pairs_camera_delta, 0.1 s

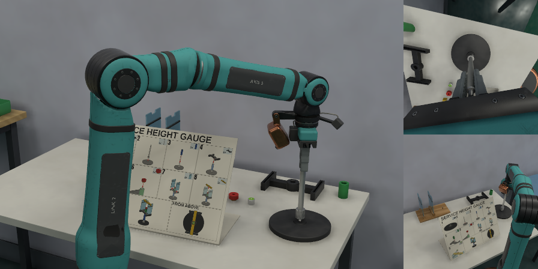R 287 87 1680, -1 94 33, -4 33 -94, 15. Camera 840, 0 -94 -34

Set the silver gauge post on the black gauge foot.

position x=-1 y=+5 z=+1 rotation rx=+0.1 ry=+0.0 rz=+0.1 grip=-15
